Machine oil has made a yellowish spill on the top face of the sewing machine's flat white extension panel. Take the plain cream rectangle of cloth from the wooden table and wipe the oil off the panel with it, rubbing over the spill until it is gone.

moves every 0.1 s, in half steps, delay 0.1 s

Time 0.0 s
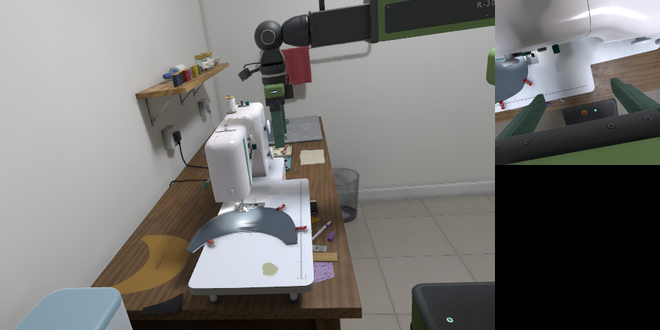C520 R512572478500600500514500599110e537505475

hold
R508500513
R520500535500500500493
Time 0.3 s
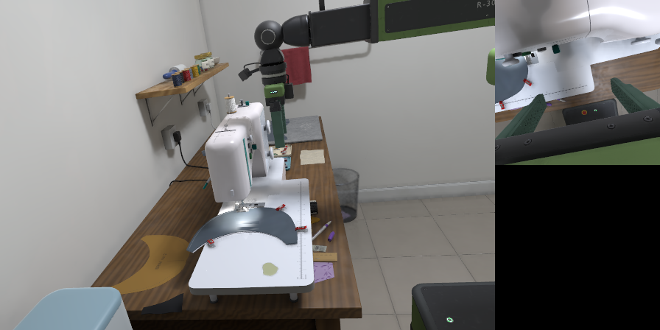C520 R512572479500600500514500599110e537505475

R537500569
R550500599500500500495
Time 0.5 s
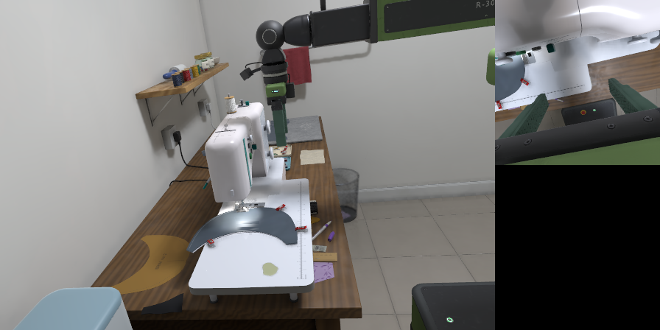C520 R515572483500600500514500599103e540505479

R558500620
R558500633500500500496
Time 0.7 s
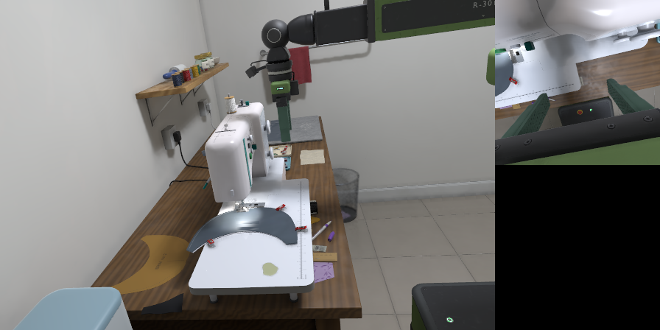C520 R519572493500600500514500599098e544505487

R556500637
R552500637502500500495
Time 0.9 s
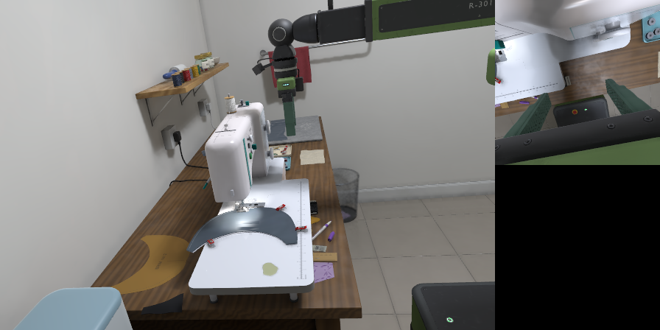C520 R524572504499600499514501599094e548505497

R548500638
R547500640502500500495
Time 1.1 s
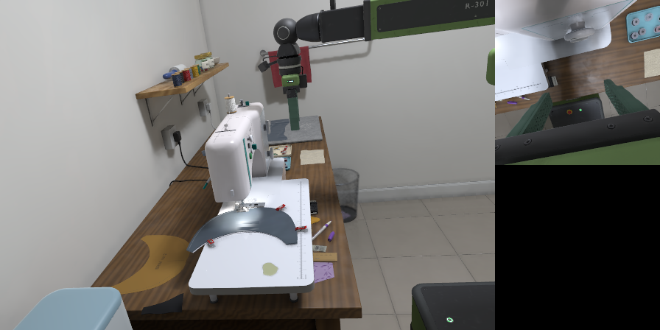C520 R528572515499600500514501599089e551505506

R543500641
R543500641
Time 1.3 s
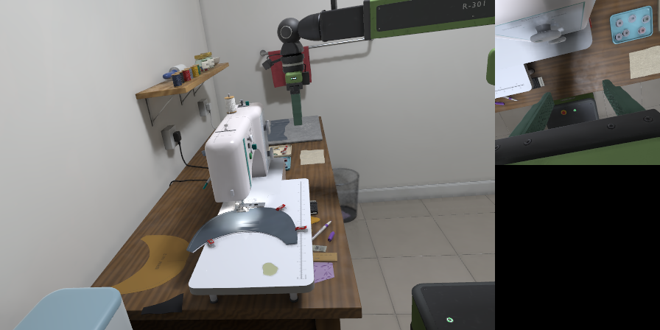C520 R531572527499600499514501599084e554505516

R541500641
R541500641
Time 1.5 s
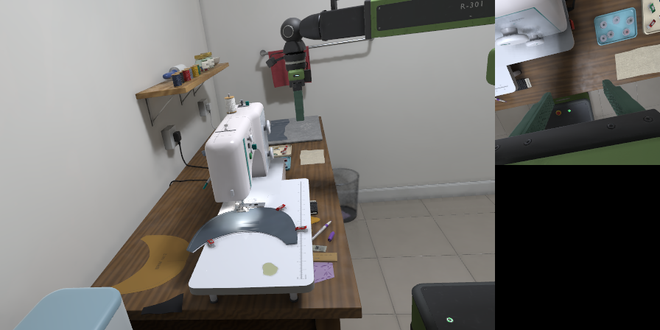C520 R535572539499600499514501599084e556505526

R539500644
R539500642502500500497
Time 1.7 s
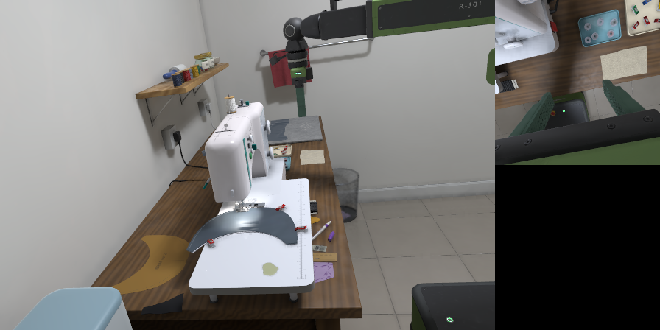C520 R538572551499600499514501599084e558505536

R537500642502500500497
R537500642
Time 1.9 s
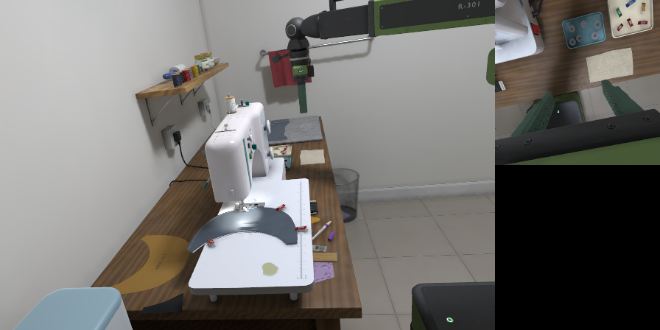C520 R541572562499600499514501599081e560505547

R533500630
R528500611
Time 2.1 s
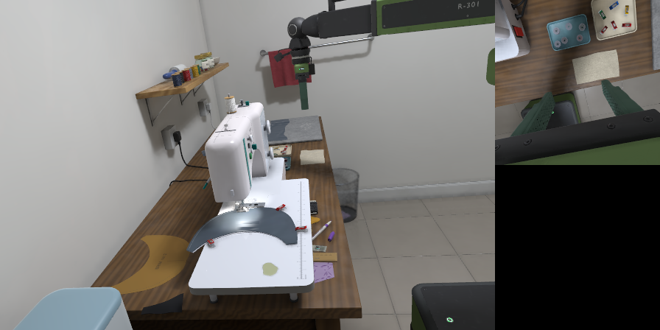C520 R543572574499600499514501599081e562505557

R520500576
R511500541
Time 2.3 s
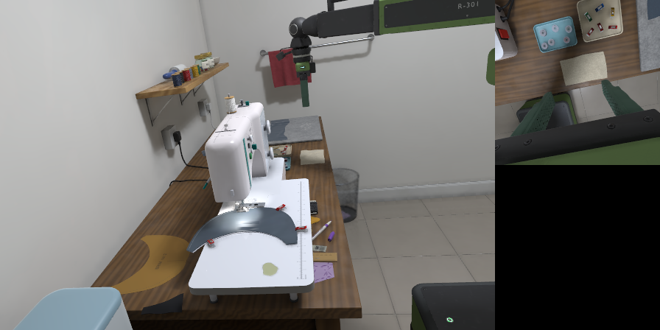C520 R545572582499600500514501599081e563505564

hold
hold
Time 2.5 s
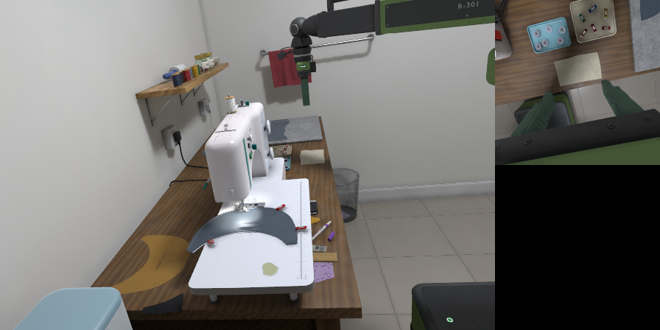C520 R546572584499600500514500599081e564505566

hold
hold
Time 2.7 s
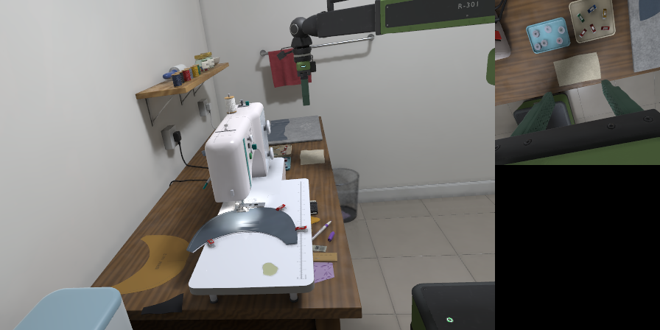C520 R546572584499600500514500599081e564505566

hold
hold
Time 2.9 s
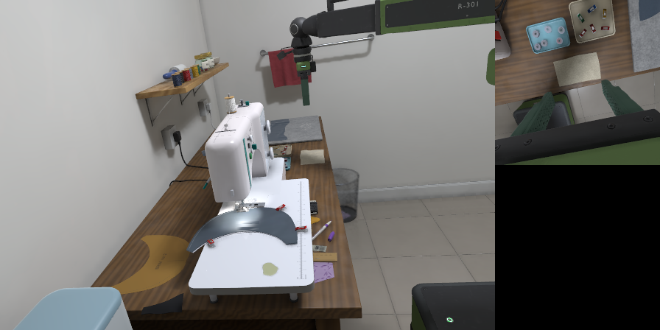C520 R546572584499600500514500599081e564505566

R498500498
hold
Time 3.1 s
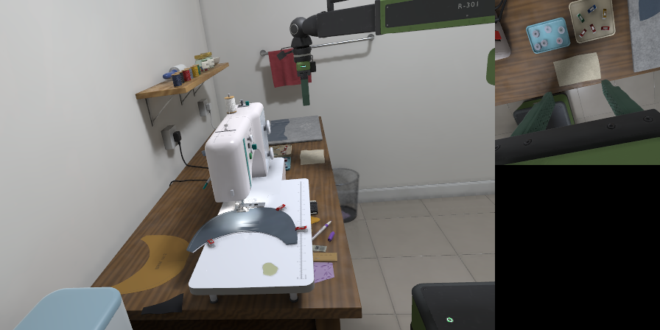C520 R546572584499600500514500599081e563505566

hold
hold
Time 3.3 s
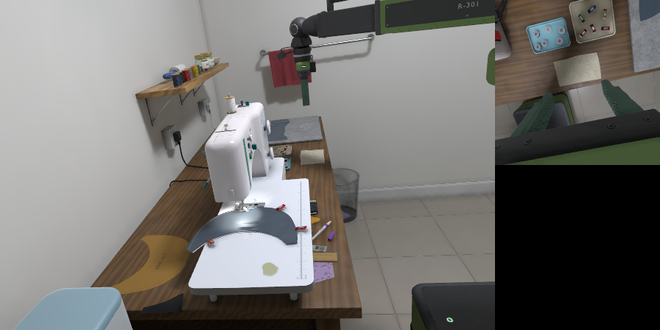C520 R546572584499600500514500599081e563505565

hold
R500506500e498506500
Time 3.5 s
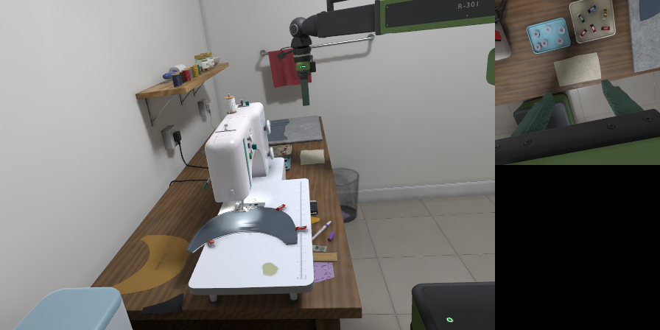C520 R546572584499600500514500599081e563505565

R500516500e498516500
R500530500e498532500
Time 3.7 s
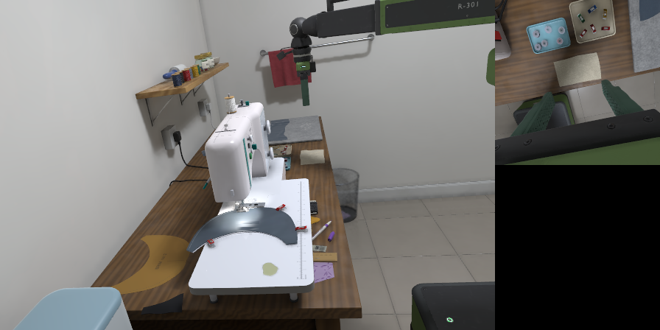C520 R546573584499600500514500599081e563506565

R500546500e498542500
R500558500e498552500
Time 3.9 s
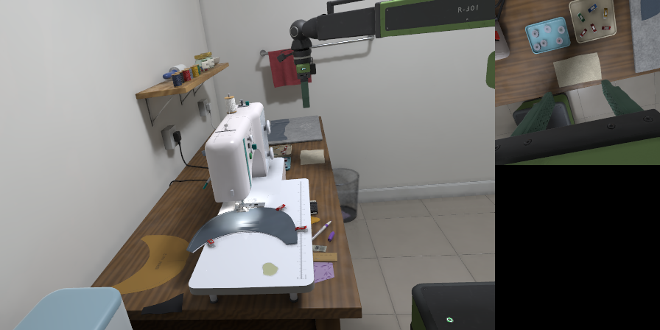C520 R546576584499600500514500599081e563509565

R500570500e498558500
R500574500e498558502
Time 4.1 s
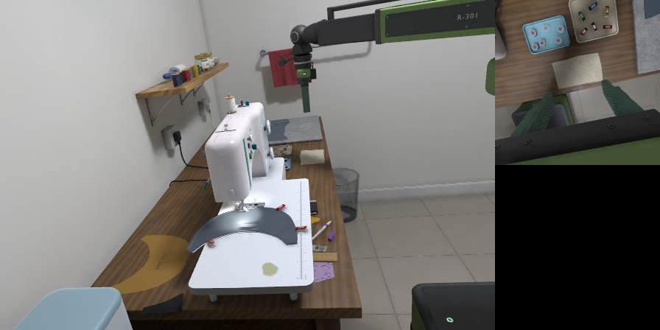C520 R546581583499600500514500599081e563514565

R500572500e498558502
R500572500e498558502
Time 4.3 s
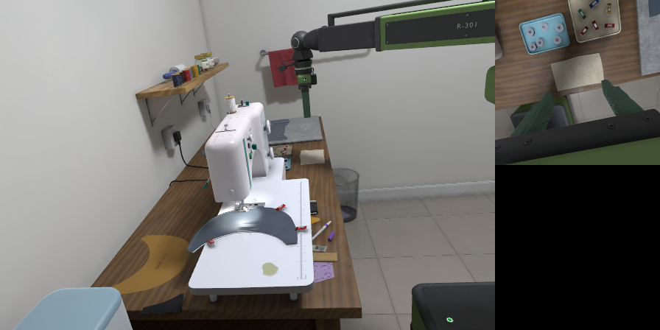C520 R546586583499600500514500599081e563519565

R500572500e498558500
R500570500e498558500
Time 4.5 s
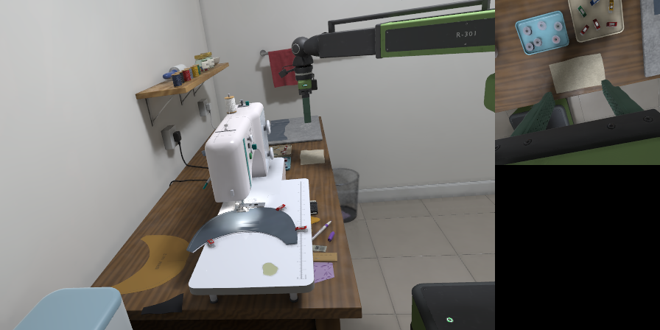C520 R546591583499600500514500599081e563524565

R500574500e498558500
R500572500e498558500
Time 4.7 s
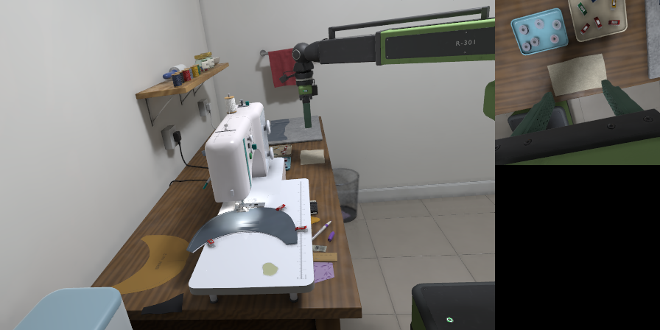C520 R546596583499600500514500599081e563529565

R500570500e498558500
R500572500e498558500
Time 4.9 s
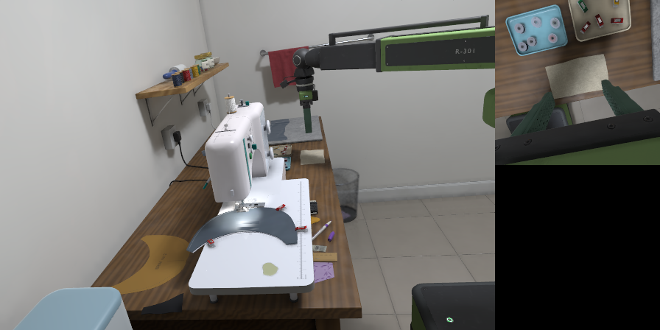C520 R546601583499600500514500599081e563534565

R500572500e498558502
R500570500e498558502
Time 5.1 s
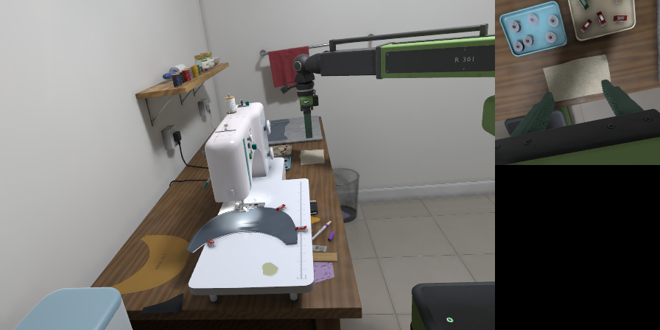C520 R546606583499600500514500599081e563539565

R500572500e498558502
R500572500e498558500
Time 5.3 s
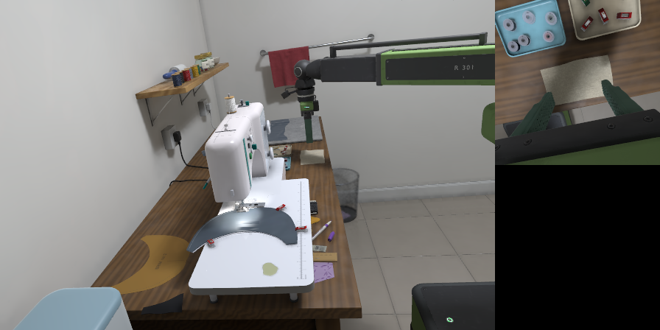C520 R546611583499600500514500599081e563544565

R500568500e498558500
R498562500e498558500
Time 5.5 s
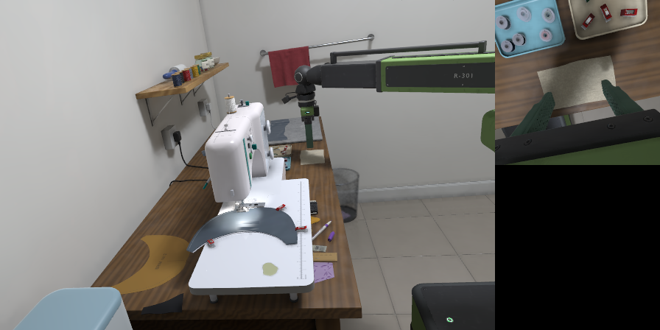C520 R546616583499600500514500599081e563549565

R498550500e498550500
R500532500e498532500
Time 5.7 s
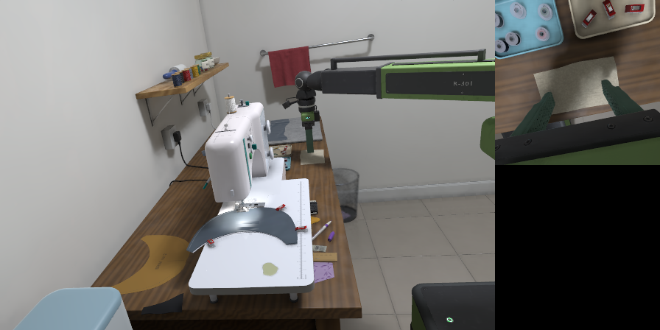C520 R545621584499600500514500599081e563554565

R500514500
hold
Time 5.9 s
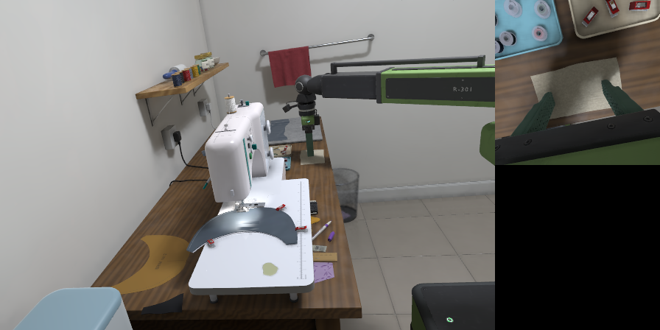C520 R546623583499600500514500599081e563556565

hold
hold
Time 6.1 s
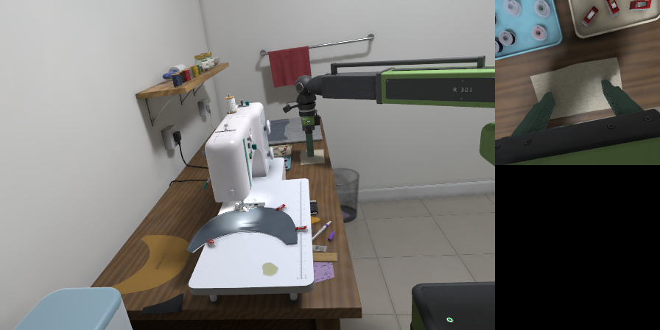C520 R546623584499600500514500599081e563556565

R500508500e498508500
R500522500e498522500
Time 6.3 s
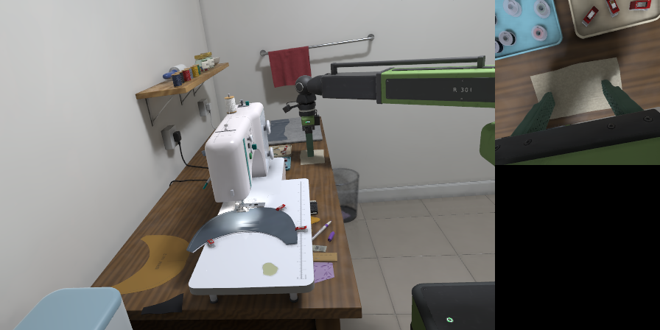C520 R546623584499600500514500599081e563556565

R500532500e498532500
R500532500e498532500
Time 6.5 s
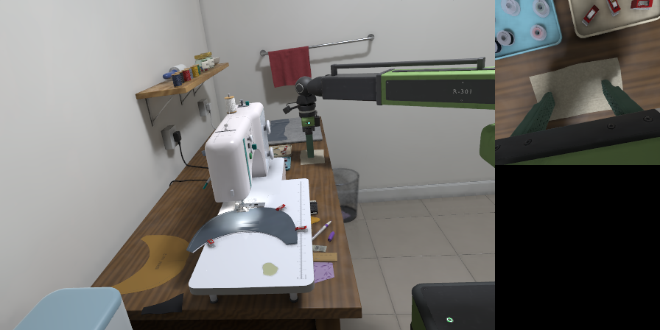C520 R546625584499600500514500599081e563558565

hold
hold
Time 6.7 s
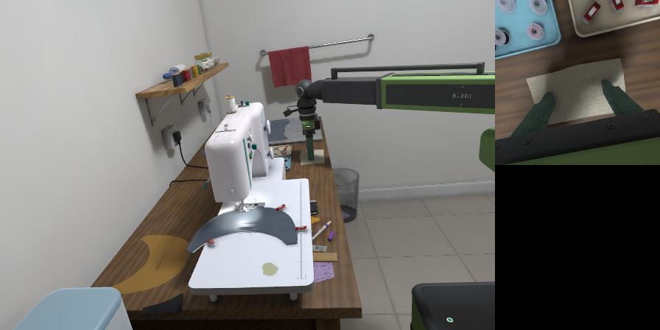C520 R546627583499600500514500599081e563561565

R500500500
hold
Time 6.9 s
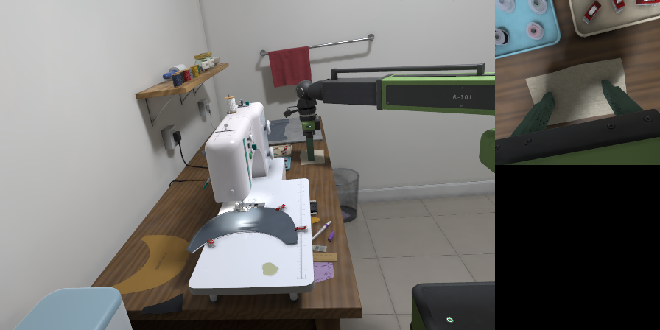C520 R546627583499600500514500599081e563560565

hold
hold
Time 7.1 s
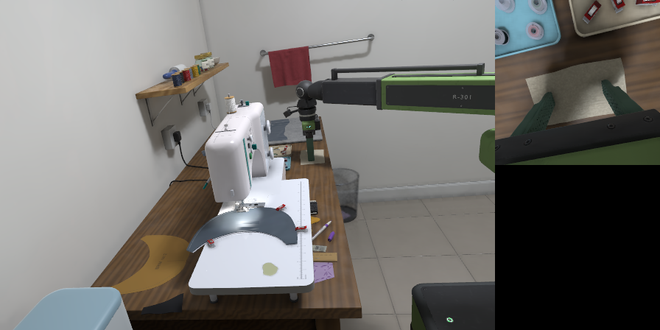C520 R546627583499600500514500599081e563560565

hold
R500502500500500500490
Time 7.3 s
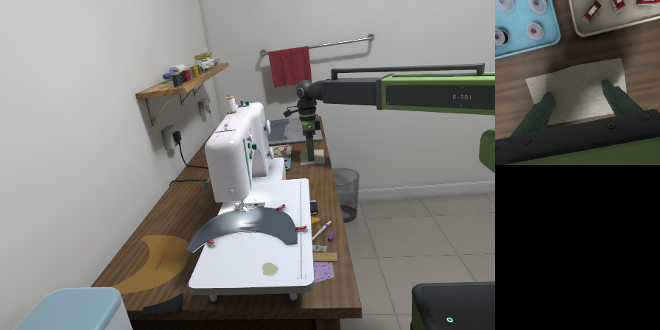C520 R546627583499600500514500599081e563560565

R500502500500502498490
R500500500500502498490
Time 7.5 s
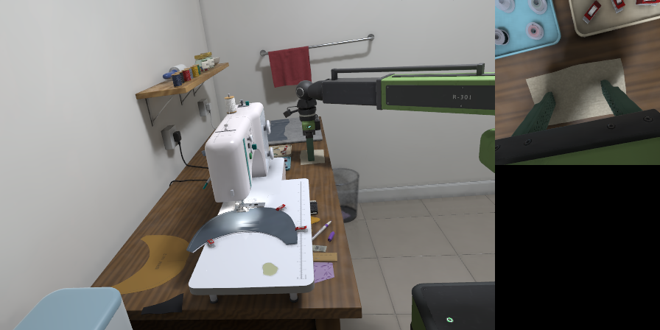C520 R546627583500600500514500599071e563561565

R498500502500502500490
R498500500500502500490
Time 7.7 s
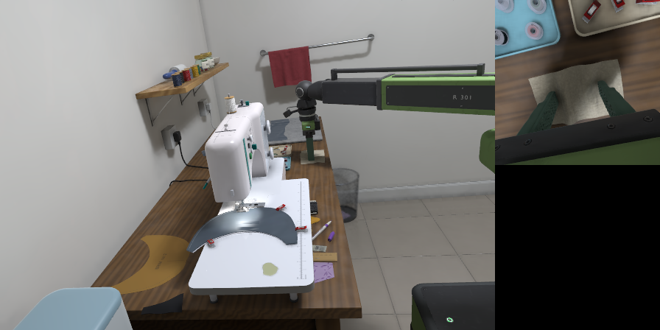C520 R546627583500600500515500599061e563560566

R498500500500502500490
R500500500500502500490
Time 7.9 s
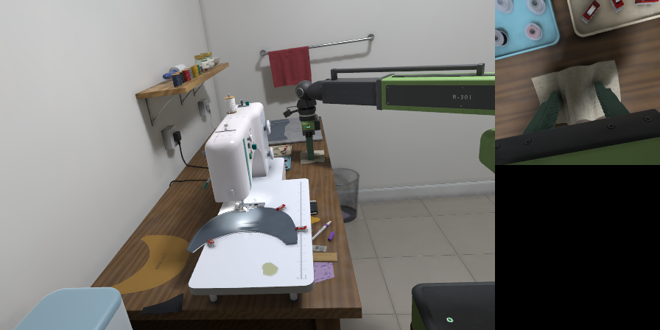C520 R546627583500600500515500599051e563560565

R500500500500502500490
R500500500500502500490
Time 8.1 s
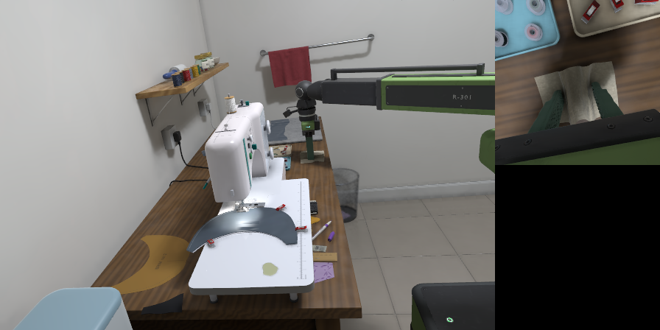C520 R546627583500600500516500599041e563560566

R500500500500502500490
R500500500500502500490
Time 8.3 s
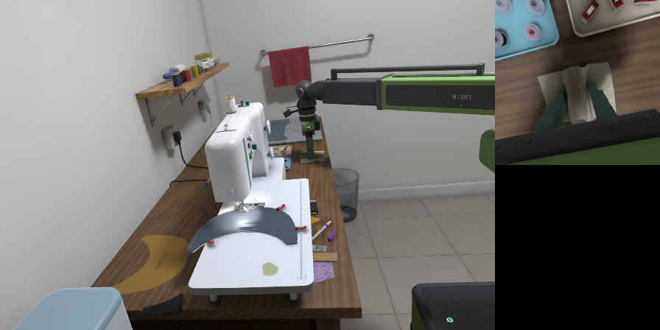C520 R546627583500600500517500599031e563560565

R500500500500502500490
R500500500500502500490
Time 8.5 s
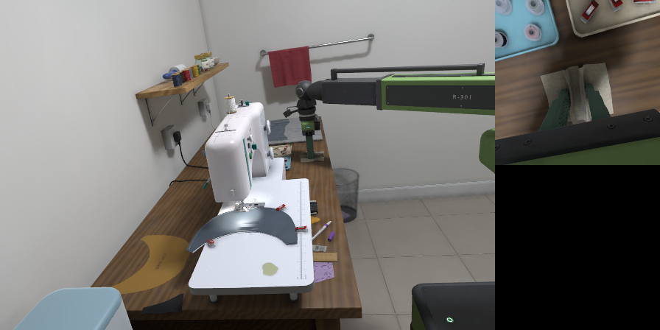C520 R546627583500600500517500599021e563560565

R500500500500500500490
R500500500500500500490
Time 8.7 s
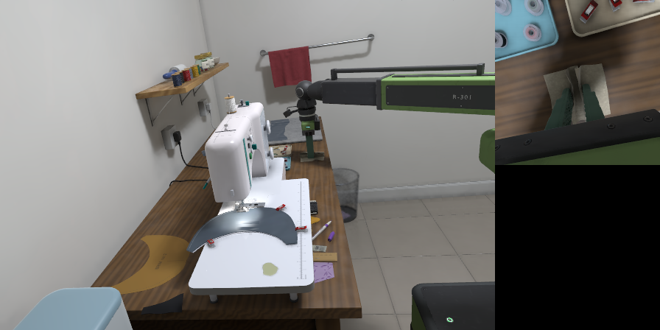C520 R546627583500600500518500598011e563560565

R500500500500500500494
hold
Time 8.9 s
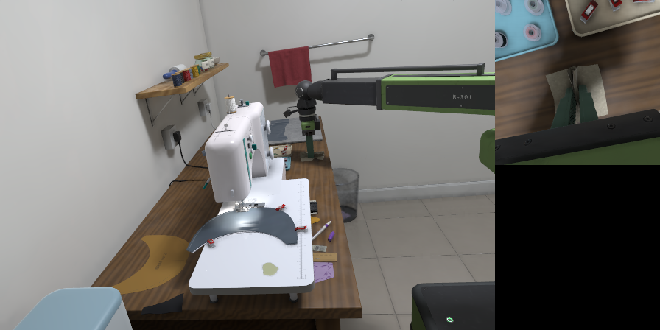C520 R546627583500600500517500598003e563560565

hold
hold
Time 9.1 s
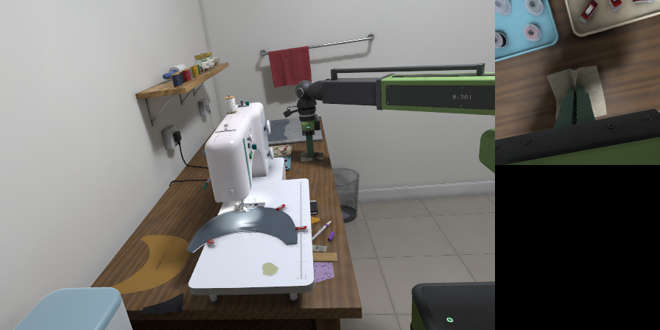C520 R546627583500600500518500598003e563560565

R498494500e500494500
R498482500e500482500
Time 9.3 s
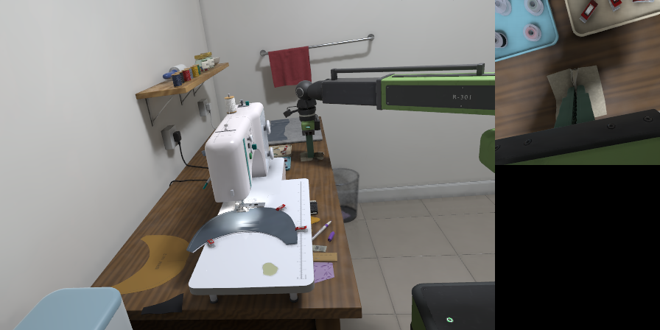C520 R546627583500600500518500598003e563560565

R500464500e500464500
R500448500e500452500
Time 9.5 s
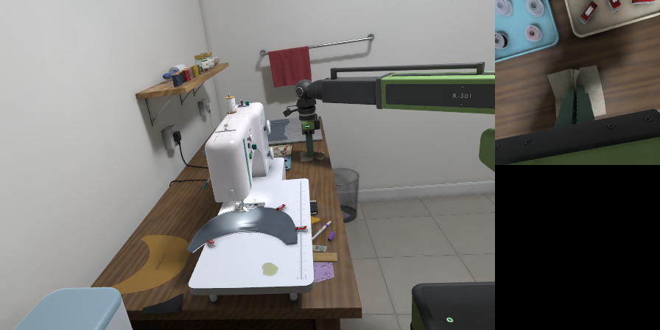C520 R545625583500600500518500598003e563558566

R500434500e500444500
R500428500e500442500
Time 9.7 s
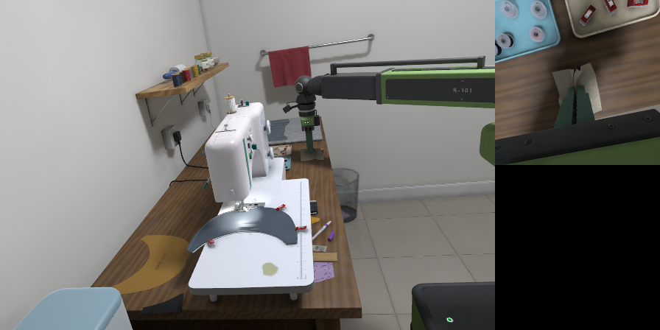C520 R546620583500600500518500598003e563553566

R500428500e500442500
R500428500e500442500
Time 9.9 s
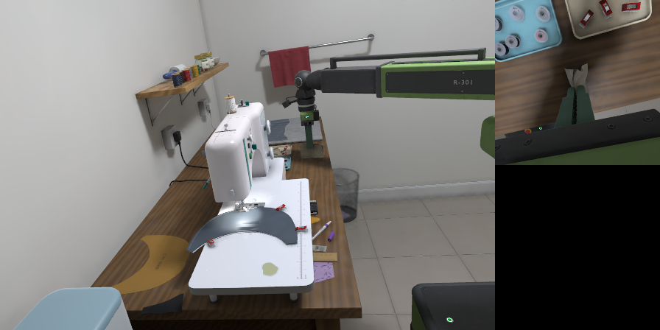C520 R546615583500600500518500598003e563548565

R500426500e500442500
R500430500e500442500
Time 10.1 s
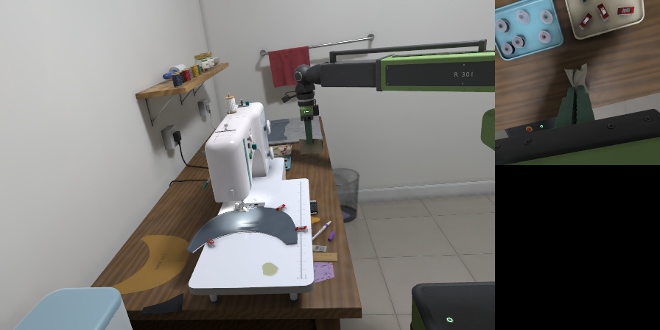C520 R546610583500600500518500598003e563543566

R500426500e500442500
R500428500e500442500
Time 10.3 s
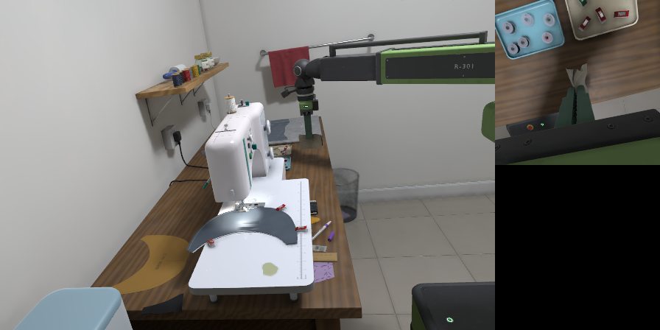C520 R546605583500600500518500598003e563538565

R500428500e500442500
R500430500e500442500
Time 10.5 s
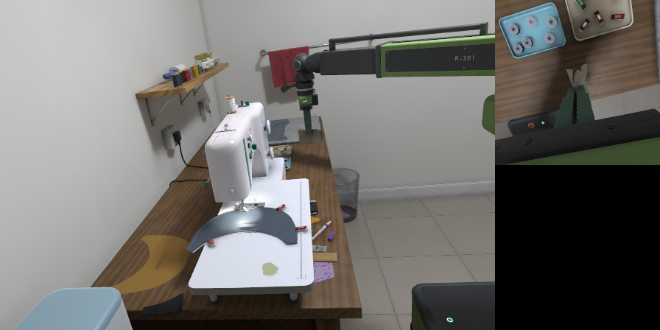C520 R546600583500600500518500598003e563533565

R500436500e500442500
R500448500e500448500
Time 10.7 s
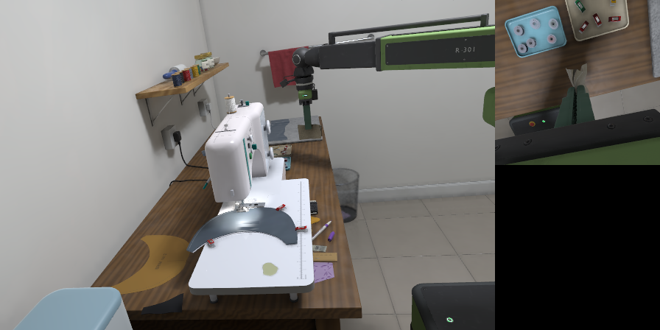C520 R546595583500600500518500598003e563528565

hold
hold
